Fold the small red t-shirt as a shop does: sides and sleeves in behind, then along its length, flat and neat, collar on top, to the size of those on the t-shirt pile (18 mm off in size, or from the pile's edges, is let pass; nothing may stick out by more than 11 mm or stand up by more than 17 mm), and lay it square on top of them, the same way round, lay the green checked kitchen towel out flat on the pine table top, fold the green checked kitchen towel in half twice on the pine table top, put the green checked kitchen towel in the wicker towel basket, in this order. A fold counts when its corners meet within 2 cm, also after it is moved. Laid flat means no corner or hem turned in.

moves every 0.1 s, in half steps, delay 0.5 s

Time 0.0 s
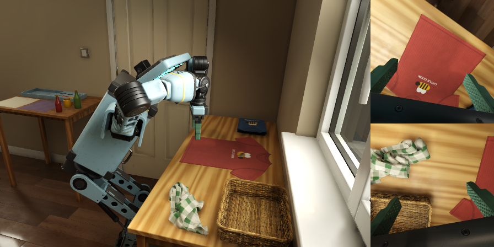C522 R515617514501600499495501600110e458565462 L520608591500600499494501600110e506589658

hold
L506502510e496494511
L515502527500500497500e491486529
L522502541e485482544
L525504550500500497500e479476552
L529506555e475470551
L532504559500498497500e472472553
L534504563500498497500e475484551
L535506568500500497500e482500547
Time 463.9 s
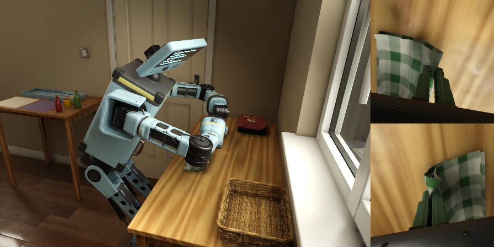C522 R535668552494600501404494527003e516619479 L546667590494600502596507473009e536610664

R496450501 L497450500
R496450501e507454502 L498448501
R497450500e505440496 L498450501
R499450498e503450500 L498450501
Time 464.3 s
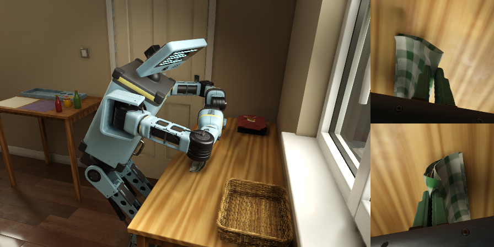C522 R534657552499600500404499527003e517613479 L545656590499600500596501473009e536605666

R500452500e501464502 L497452500e500468497
R498456501e500458503 L497458500
R498460501e498454501 L500460500
R500464500e497460500 L500462500
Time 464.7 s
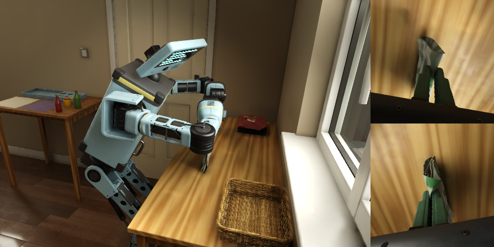C522 R533647553500600500404500527003e518604479 L545646590500600500596500473009e536599666

R502466499e497472500 L500466500
R502466499e498482501 L502466499
R499472498 L500472500
R500478500 L500478500
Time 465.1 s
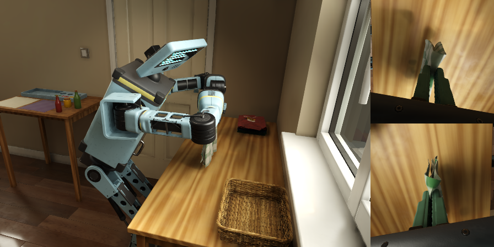C522 R533637553500600500404500527003e518594479 L544636590500600500596500473009e536593666

R500488500 L500488500
hold
R500500500
hold
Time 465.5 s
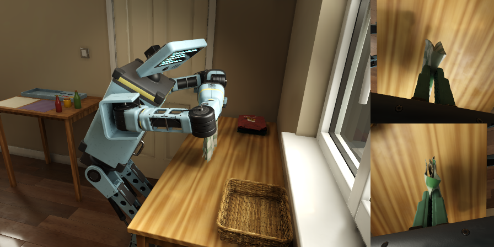C522 R533630553500600501404500527003e518589479 L544629590500600500596500473009e536590665

hold
hold
hold
hold
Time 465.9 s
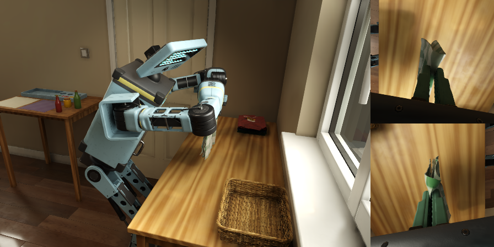C522 R533628553500600500404500527003e518589479 L544627590500600500596500473009e536589665

hold
hold
hold
hold
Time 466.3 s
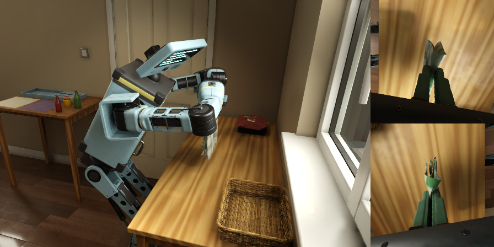C522 R533628553500600500404500527003e518589479 L544627590500600500596500473009e536589665

hold
hold
B500497499
B501490497
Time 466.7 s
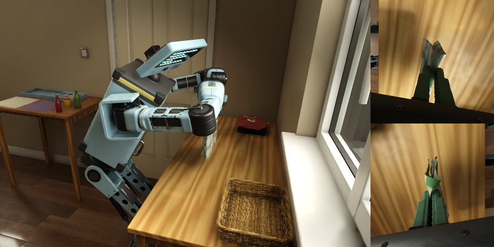C522 R533628553500600500404500527003e518589480 L544627590500600500596500473009e536589665

L500498497502500499500 B502483496
B502476494
B503471492
B503469492
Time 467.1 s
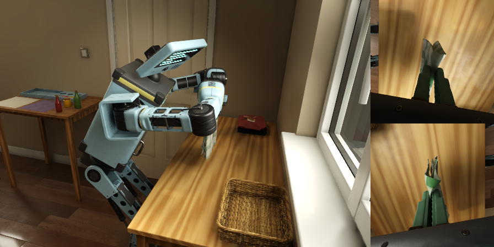C522 R533628552500600500404500527003e518589479 L544628590500600500596500473009e536589664

B503470492
B503472493
B502476494
B501482495
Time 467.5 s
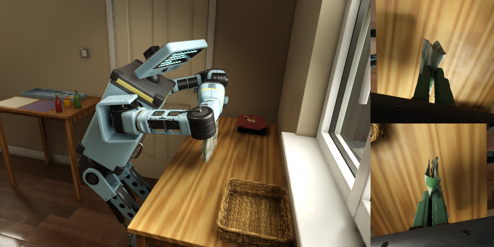C522 R532628541500600500404500529003e516589468 L544627578500600500596500471009e537589652

B501490497
hold
hold
B500500500
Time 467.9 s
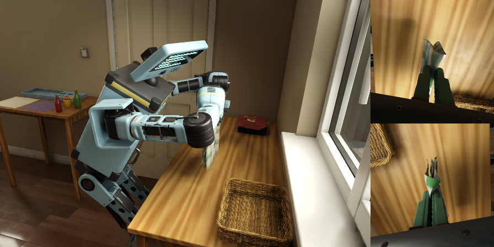C522 R531628525500600501405500531003e513589453 L544627563500600500595500469009e539589637

B500497499
B500496499
B501495499
B501494498
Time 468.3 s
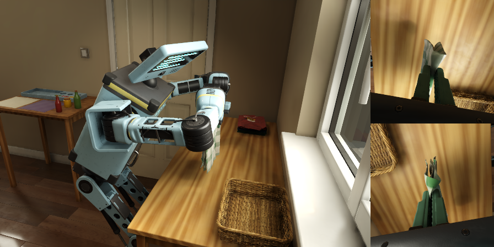C522 R531628523500600500405500532003e512589450 L544627560500600500595500469009e539589634

B501494498
B500494498
B500493498
B501492498
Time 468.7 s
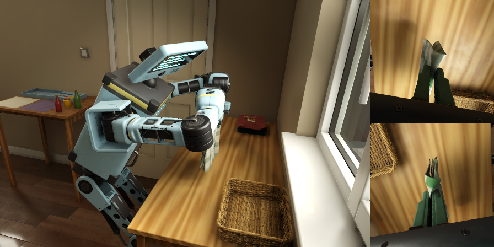C522 R530628521500600500405500532003e512589449 L543627558500600500595500469009e539589633

B501491498
B501491498
B501491498
B501490497
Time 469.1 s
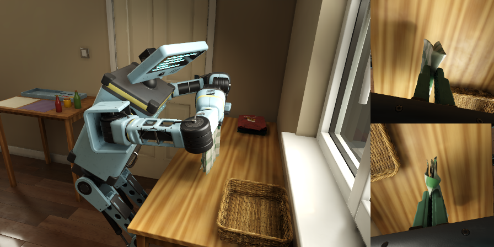C522 R530628518500600500405500533003e511589445 L543627555500600500595500468009e539589629

B501490497
B501490497
B501489497
B501489497
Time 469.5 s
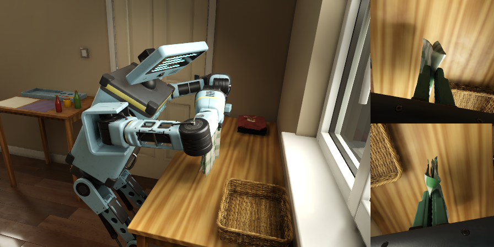C522 R529628513500600500406500533003e510589441 L543627550500600500595500467009e539589624

B501490498
B501490498
B501490497
B501490497
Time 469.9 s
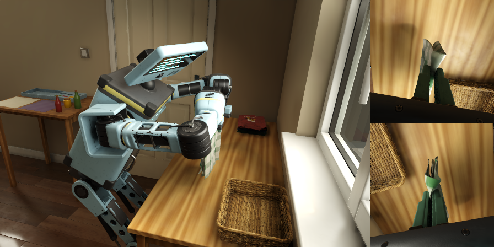C522 R529628507500600500406500534003e508589435 L542627544500600500594500466009e540589619

B501490497
B501491498
B501491498
B501492498
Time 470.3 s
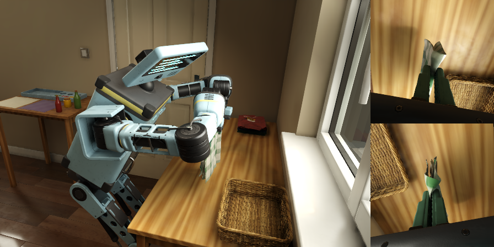C522 R528628502500600500406500535003e507589430 L542627539500600500594500466009e540589613

B501493498
B500493498
B500494498
B501495499
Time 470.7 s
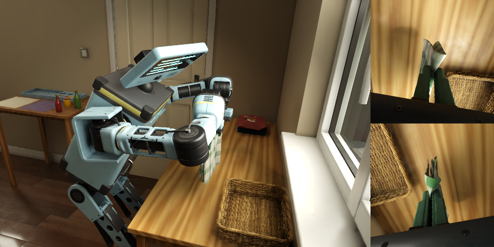C522 R527628497500600500407500535003e506589425 L542627533500600500594500465009e540589608

B501496499
B500496499
hold
B500498500
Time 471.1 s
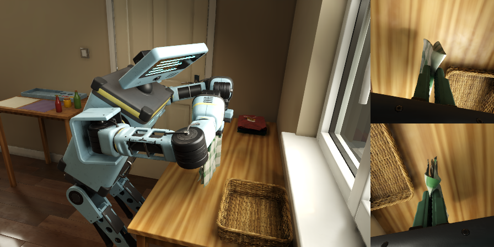C522 R526628493500600500407500536003e505589422 L541627529500600500593500464009e540589605

hold
hold
hold
hold
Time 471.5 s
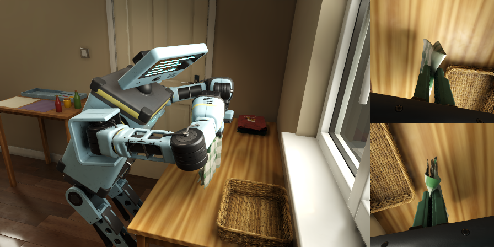C522 R526628491500600500407500536003e504589420 L541627528500600500593500464009e540589603

hold
hold
hold
hold
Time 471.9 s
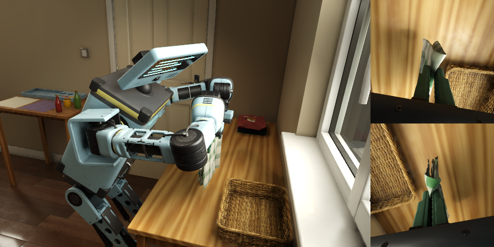C522 R526628491500600500407500536003e504589420 L541627528500600500593500464009e540589602

hold
hold
hold
hold
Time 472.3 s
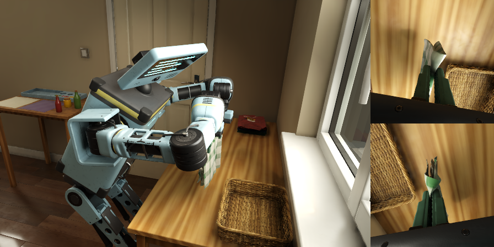C522 R526628491500600500407500536003e504589420 L541627528500600500593500464009e540589602

hold
hold
hold
hold
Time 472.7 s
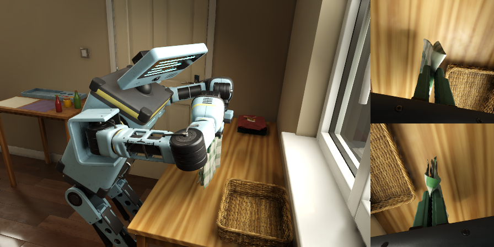C522 R526628491500600500407500536003e504589420 L541627528500600500593500464009e540589602

hold
hold
hold
hold
hold
